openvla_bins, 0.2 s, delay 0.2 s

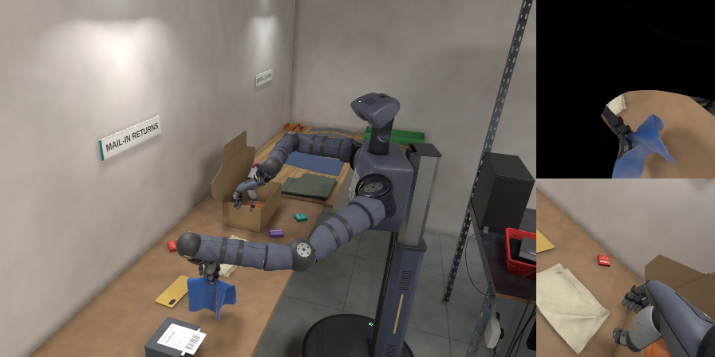R -97 120 1605, -5 91 42, -97 -14 21, 40, tips 15 19 124, 21 75 125, 4 74 125, -12 75 121, -27 76 110. L -174 320 1230, -2 90 43, -30 40 -87, 0, tips 15 -37 125, 22 -51 126, 3 -52 126, -13 -47 122, -28 -49 109. Base. Camera 1742, 3 -91 -41

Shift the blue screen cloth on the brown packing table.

128 128 128 128 128 128 107 128 128 128 128 128 128 128 128 128 128 128 128 128 128 128 130 129 127 128 128 128 0 128 128 128 128 128 128 128 128 128 128 128 128 128 128 128 128 128 128
